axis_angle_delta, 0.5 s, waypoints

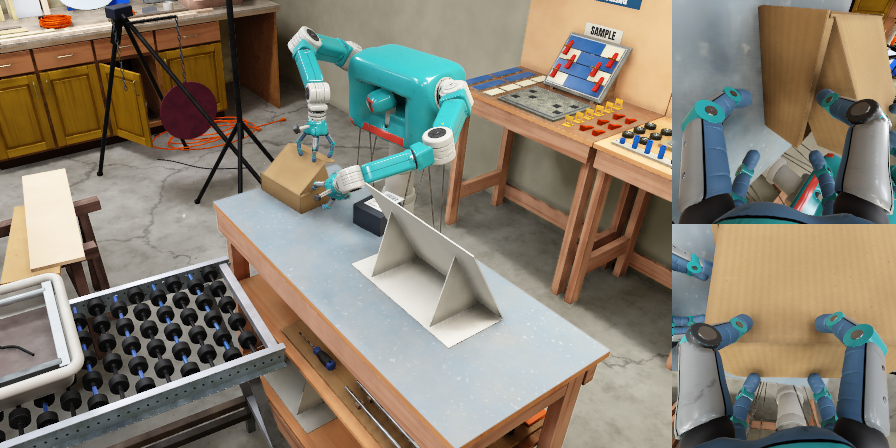R 483 39 151, 8 1 -100, -69 -72 -6, 82, tips 0 -48 123, 47 0 123, 0 47 123, -47 0 123. L 525 158 65, -20 -76 -62, 74 -53 41, 84, tips 0 49 123, 49 0 123, 0 -48 123, -49 0 123. Base. Camera 1669 1507 1067, -55 -63 -54, -75 66 0

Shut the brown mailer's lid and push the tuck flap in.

right position: 0.0 0.0 0.0; rotation: 0.01 -1.00 -0.01 0.1; gripper: 8.2; thumb: 0.0 0.0 0.0; index: 0.0 0.0 0.0; middle: 0.0 0.0 0.0; ring: 0.0 0.0 0.0
left position: 0.0 -0.4 -1.3; rotation: 0.34 0.72 -0.60 0.7; gripper: 8.4; thumb: 0.0 0.0 0.0; index: 0.0 0.0 0.0; middle: 0.0 0.0 0.0; ring: 0.0 0.0 0.0
base: -0.1 0.0 0.0
